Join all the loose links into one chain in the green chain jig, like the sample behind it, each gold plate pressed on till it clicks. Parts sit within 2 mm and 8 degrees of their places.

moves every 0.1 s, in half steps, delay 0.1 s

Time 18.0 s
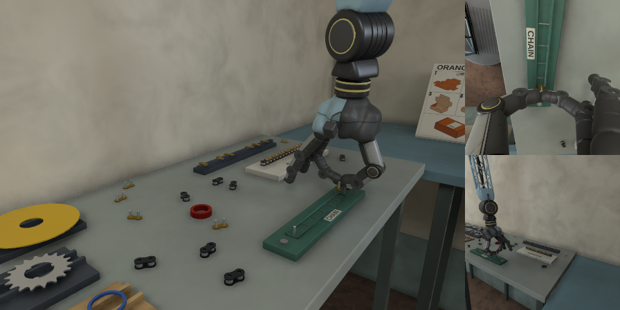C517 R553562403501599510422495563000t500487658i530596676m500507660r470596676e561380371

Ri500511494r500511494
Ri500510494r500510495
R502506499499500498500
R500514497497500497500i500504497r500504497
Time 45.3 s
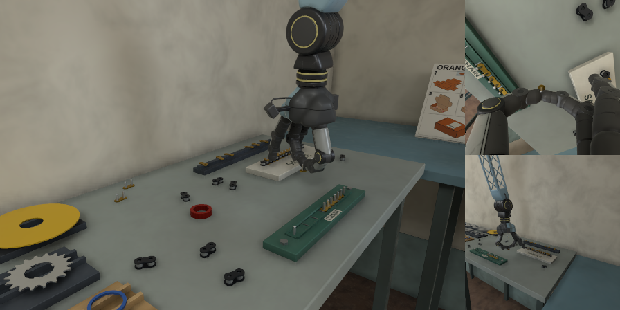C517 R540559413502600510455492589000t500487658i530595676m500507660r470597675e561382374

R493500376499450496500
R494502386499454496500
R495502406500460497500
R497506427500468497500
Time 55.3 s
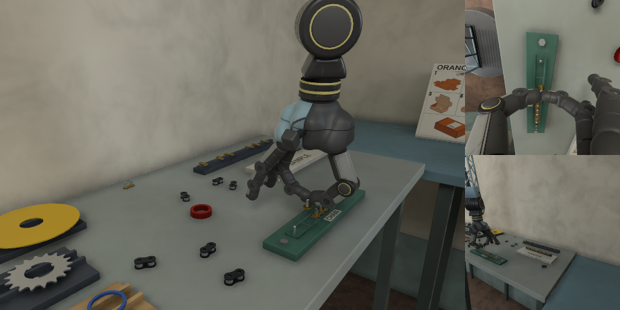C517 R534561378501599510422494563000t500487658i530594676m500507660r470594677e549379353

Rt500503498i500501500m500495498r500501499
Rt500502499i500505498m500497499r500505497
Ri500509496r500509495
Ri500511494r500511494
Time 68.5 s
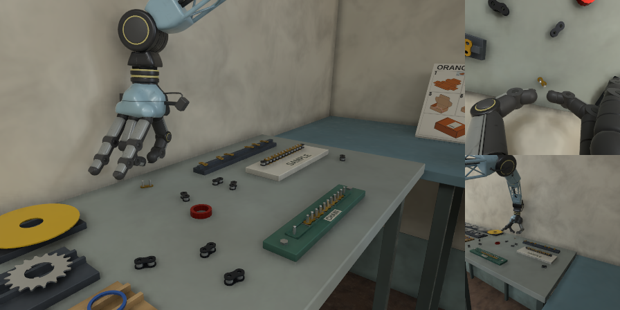C517 R452559426498600492473491404016t500479658i530622659m500518660r470621661e554435415

R499502496502420499500i500504496r500503497
R501504494502430499500r500505496
R499506496500442500500r500503497
R500514497500460500500
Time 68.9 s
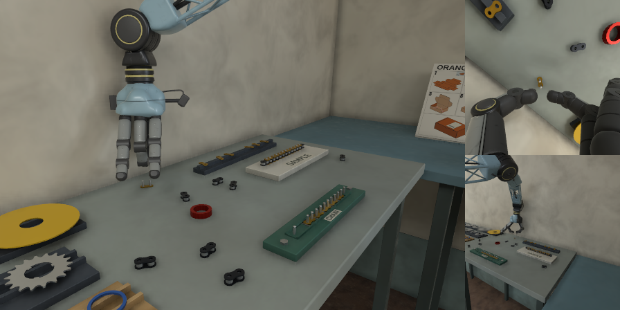C517 R451560425502600492523491403016t500479658i530622659m500518660r470622660e553441417

R500518500500478500500r500504496
R500518497500490500500r500503497
hold
hold
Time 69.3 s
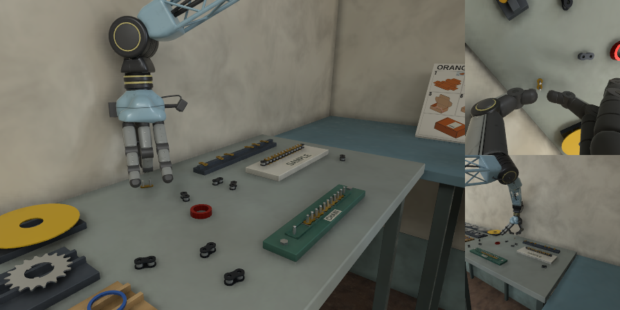C517 R452563425503600492534491406016t500479658i530622659m500518660r470620661e553443417

Rr500503497
R500500500
R500506500r500503497
R498514501r500506495
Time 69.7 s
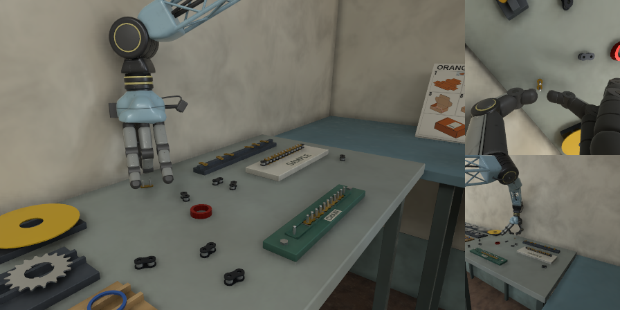C517 R452563425503600492533491406016t500479658i530622659m500518660r470618663e552444417

R498526501500502500500
R498534501r500508493
R500532500t500504500i500502498m500497500r500503497e498522504
R500524500t500505500m500495500e501518504
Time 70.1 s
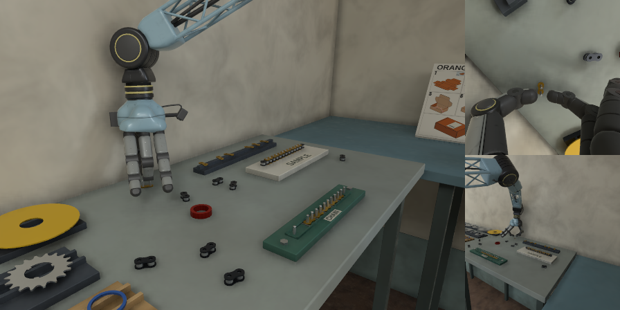C517 R451569425503600492533491406015t500480658i530622659m500518660r470625657e551448418

R500514500
Rt500504500i500503497m500495500
Rt500504500m500495500
R500500500m500495500
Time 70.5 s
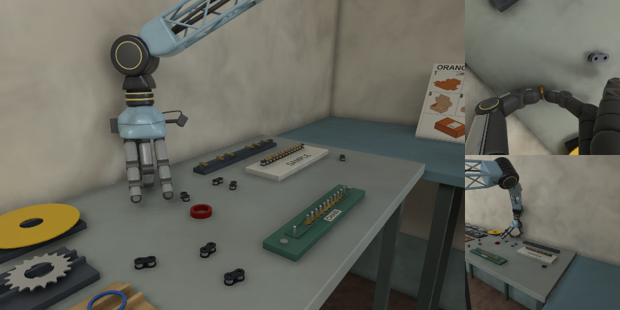C517 R451571425503600492533491406004t500485658i530621661m500512660r470624657e551449418

Rt500504500m500495500
Rt500504500
Rt500504500
R500488500t500500499m500498498
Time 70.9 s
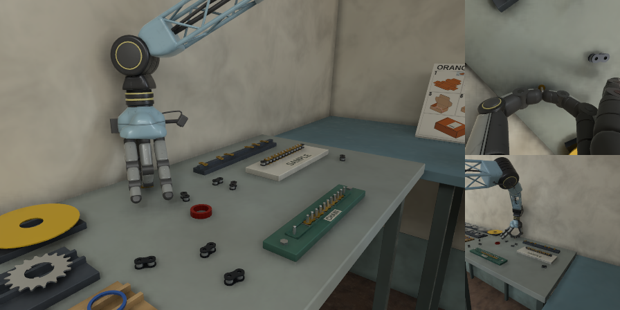C517 R451571425503600492533491406000t500488658i530621661m500509661r470624657e551449418

R502472499t500501498i500501499m500494496r500495504
R512452493501510502500t500502498i500496503m500493496r500493506
R529440481501526502500t500503498i500493506r500492506
R550446466498546501500i500493505r500492506
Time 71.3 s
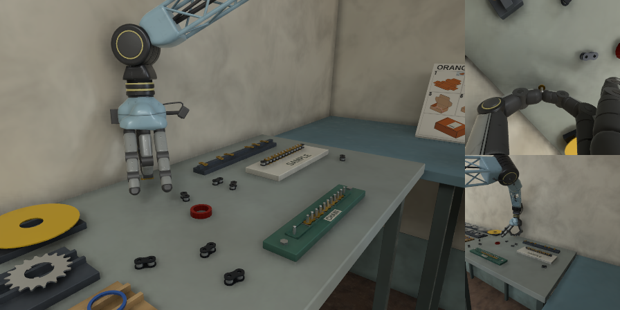C517 R453564424502600492528492404000t500487658i530616664m500508660r470620661e553445418

R566470454498562501500i500495503r500492506e553418498
R576494448498572501500i500496503r500492505
R578502444500574503500i500493504r500492505
R578500444500574503500i500493504r500492505
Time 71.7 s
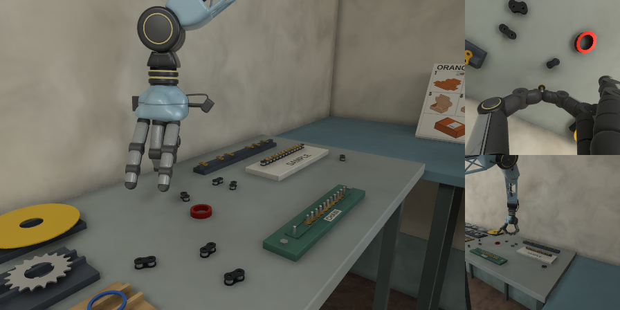C517 R468559413496600493477493403000t500487658i530609670m500508660r470609669e564422415

R578498444500574500500i500497502r500492505
R578498446500574500500i500496502r500492505
R576500445500574500500i500496502r500491504e499418436
R576500445500574500500i500497501e490422425
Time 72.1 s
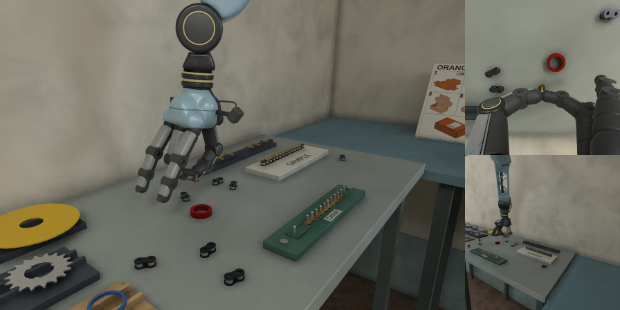C517 R484559402492600498431493428000t500487658i530602673m500508660r470599674e566403403

R576500445502574499500i500497501r500495502e478426414
R573498445502572499500i500496502
R570498447502568499500
R567500452502564499500i500496502m500495497
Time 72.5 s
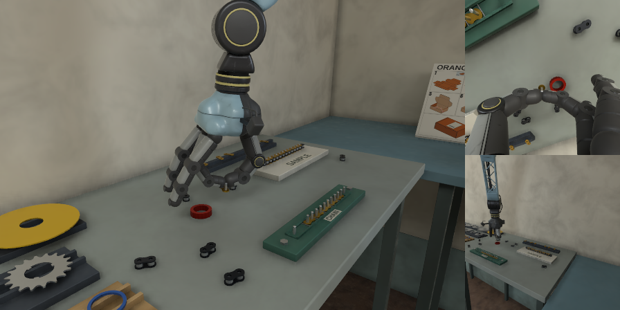C517 R500559391491600504404493472000t500487658i530598675m500507660r470595676e561389384

R563500453502562499500
R563500453502562496500
R563500453502562496500
R564502452502562496500
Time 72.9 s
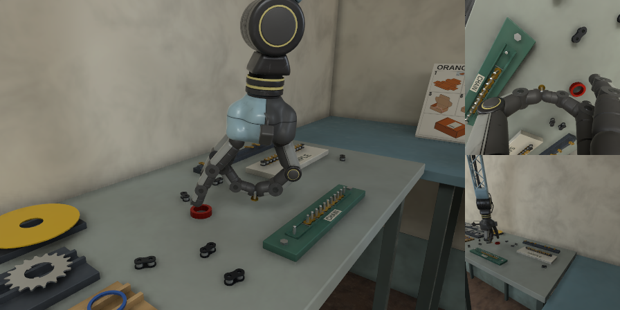C517 R511559383494600508401494511000t500487658i530596676m500508660r470594676e555383370

R566500451502564499500
R561502455502562499500
R552504462500552497500
R538512474500536497500
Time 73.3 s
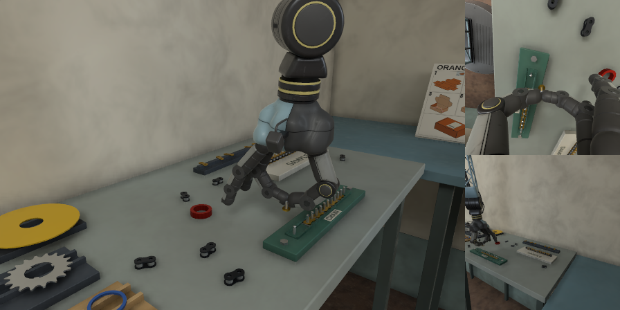C517 R526559373499599510418494556000t500487658i530596676m500508660r470594676e548378350

R520518486500518497500
R507518496
R500510500
hold
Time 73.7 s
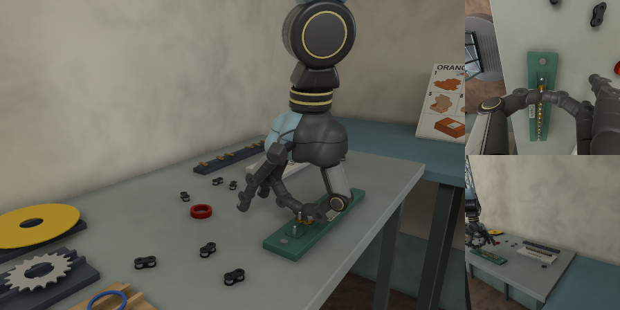C517 R528563371501599510422495563000t500487658i530596676m500508660r470594676e544381348

hold
hold
R501508502
R503514503
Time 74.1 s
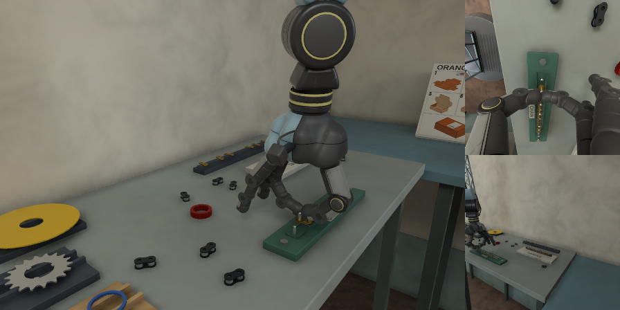C517 R528563371501599510422495563000t500487658i530596676m500508660r470594676e544381348

R501518502
R501520502
R500516500
R500512500
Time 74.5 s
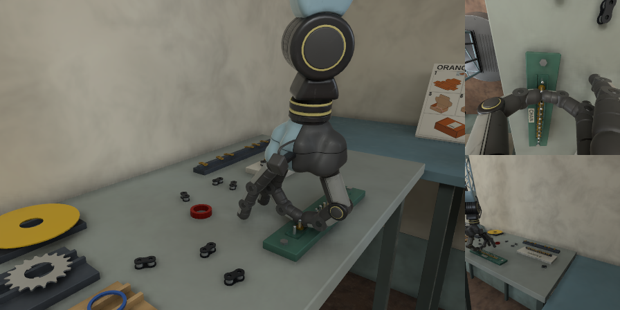C517 R529567372502599510422495563000t500487658i530596676m500508660r470594676e540384348

R499506498502500499500
R499502496500500500500
R497502497497500503500
R500502500494500505500
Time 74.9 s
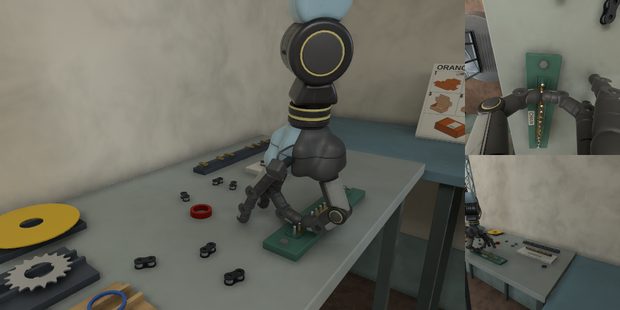C517 R528568371501600510422495563000t500487658i530596676m500508660r470594676e540385349

R500502500494500505500
hold
hold
R500502500498500501500t500502498i500499500m500496498
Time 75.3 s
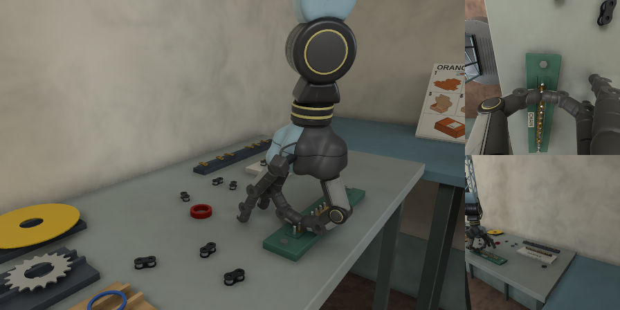C517 R529568371499600507422495563000t500487658i530596676m500508660r470594676e542385353

R500502500497500503500t500501499m500499499
R500500500497500503500t500499500i500501500m500501500
R500500500497500503500i500501500
R500500500497500503500t500498500m500501500
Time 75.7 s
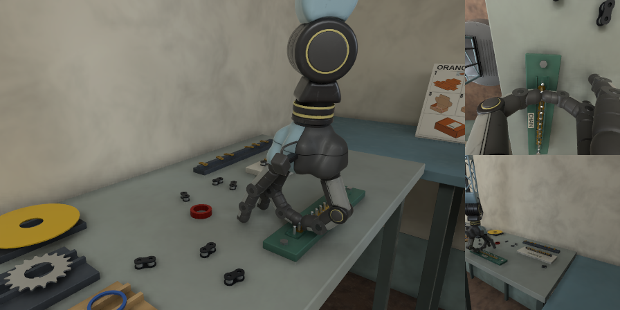C517 R528568371497600505422495563000t500487657i530596676m500509660r470594676e544384357

R501498502497500503500m500501500
R501480502t500496500m500504500
R493462498t500493500i500509495m500508500r500510495
R463456489500498500500i500516490m500509500r500517491
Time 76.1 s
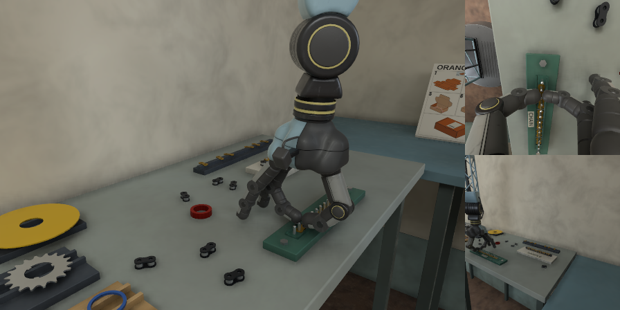C517 R528564371496600504423495563006t500483657i530597676m500512660r470596676e549381358

R425464479500496500500t500500501i500517490m500502500r500517491
R395480470500496500500t500499500i500516489m500503500r500516489
R383492465498496501500t500496500i500513491m500505500r500514489e471516493
R388500465498494501500t500495500i500511492r500511491e465524498
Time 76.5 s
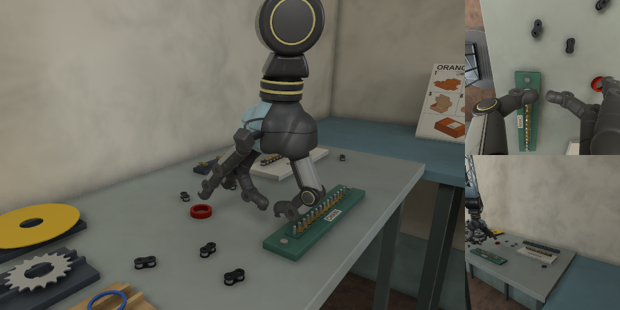C517 R509559365496600504421495561014t500480657i530617663m500518660r470616663e548380355

R401502471
R420508475500496500500r500504497
R439512480i500502498
R467520491
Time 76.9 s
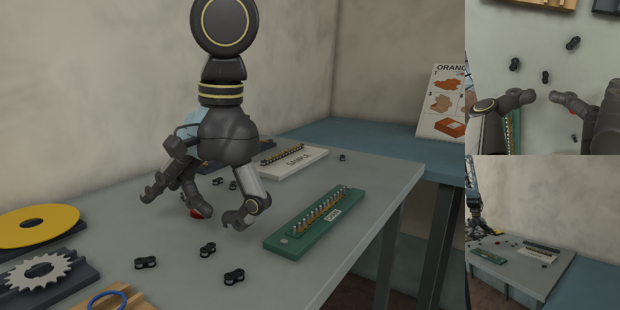C517 R492560360497600503419495559022t500476658i530622659m500521660r470624657e541386354

R487520497
R498514501500500503500i500503497
hold
hold
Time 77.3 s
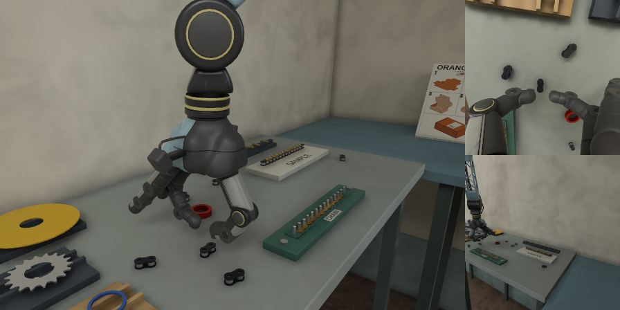C517 R490563360496600503419495558022t500476658i530622659m500521660r470625657e538388354

hold
R500508500
R502518499
R502528499
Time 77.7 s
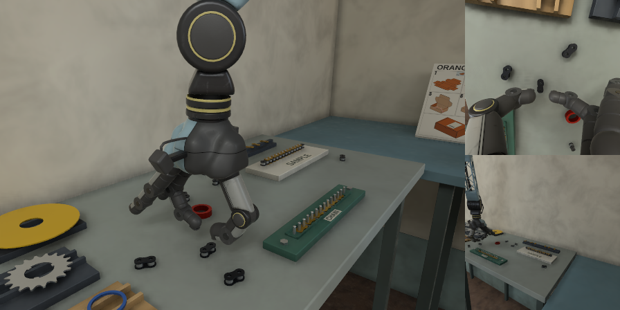C517 R490565360496600503419495558022t500476658i530622659m500521660r470625657e537389354

R502530499500498500500t500502500i500502498m500499500
R501524502t500505500m500495500
R501518502
Rt500504500i500503497m500495500
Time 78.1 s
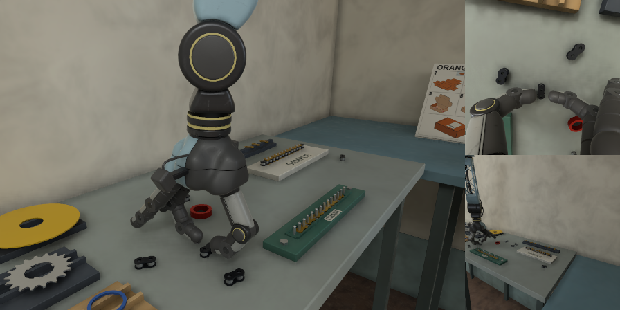C517 R490570360496600503419495558016t500479658i530621660m500518660r470625657e533393354

Rt500503500m500495500
Rt500503500m500495500
Rt500503500m500495500
R500500500t500504500m500495500
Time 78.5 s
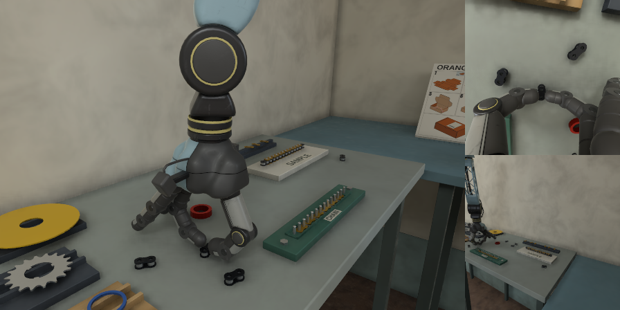C517 R490571360496600503419495558008t500482658i530621661m500513660r470625657e533393354

Rt500499500m500499500
Rt500501499i500503497m500497498r500499501
Rt500503497i500499500m500494496r500493506
R500496500t500504497i500495504m500493496
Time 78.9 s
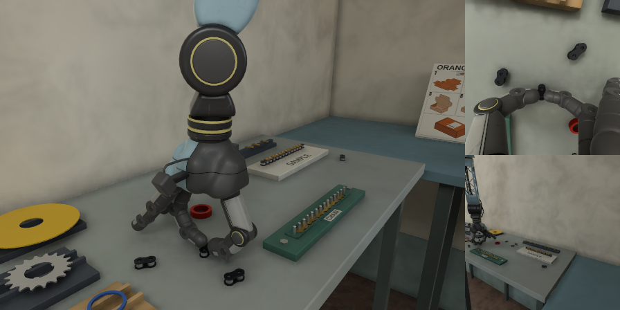C517 R490571360496600503419495558007t500482658i530619662m500512660r470623658e533393354

R501480502i500494505r500492506
R508460506t500505497i500495504m500492496r500492506
R532446523500502500500i500496503r500492506
R558444543499502498500r500492505
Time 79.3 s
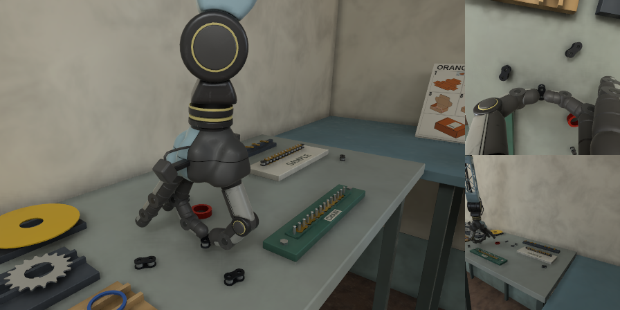C517 R493564362496600504419494558007t500482658i530612668m500512660r470613666e539387354

R587464561497502497500i500497502r500492505
R601486572r500492505
R608500577499504498500r500492505
R609500579499504498500i500499500r500492505
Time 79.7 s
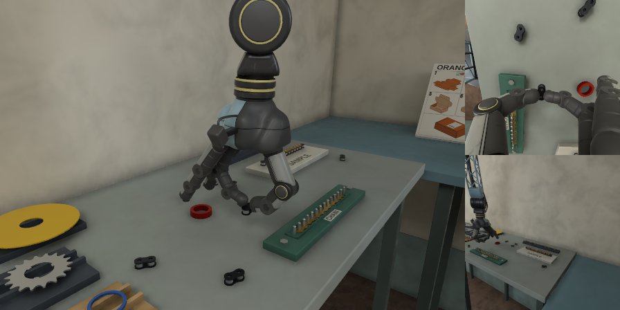C517 R512559375497600502420496559007t500482658i530608670m500512660r470604672e553381364

R611500577497504497500e572492565
R611502577i500497502r500496502e575494565
R608502577499504496500i500494503e574496558
R602500574e572496549
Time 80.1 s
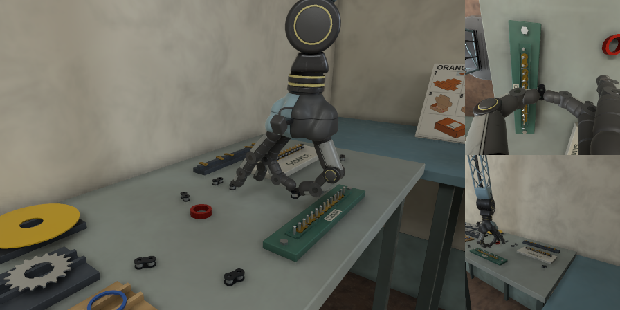C517 R535559391498600501421498561007t500482658i530606672m500512660r470597676e568380378

R597498570i500497502r500499500e570496544
R593498566499502498500i500496502r500499500e569498539
R580500556e559500534
R563502544500502497500i500499500r500498501e547502526
